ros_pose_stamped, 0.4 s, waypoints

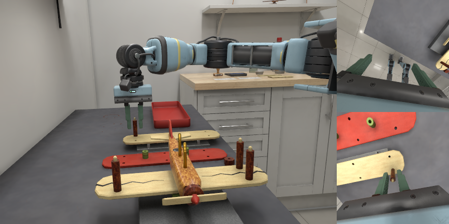R 525 -531 67, 0 1 -100, 97 -24 0, 24. L 445 169 202, 0 0 -100, 0 -100 0, 110. Base. Camera 713 254 288, -35 -91 -22, -93 36 -3
right_pose: {position: {x: 0.5247, y: -0.5307, z: 0.0671}, orientation: {x: -0.788, y: -0.616, z: -0.003, w: 0.003}}
right_gripper: {position: 0.0241}
left_pose: {position: {x: 0.4446, y: 0.1691, z: 0.2024}, orientation: {x: 1.000, y: 0.001, z: 0.000, w: 0.001}}
left_gripper: {position: 0.1100}
base: {forward: 0.0000, left: 0.0000, turn_left: 0.000}

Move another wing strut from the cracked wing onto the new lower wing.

right_pose: {position: {x: 0.5247, y: -0.5307, z: 0.0811}, orientation: {x: -0.788, y: -0.616, z: -0.003, w: 0.003}}
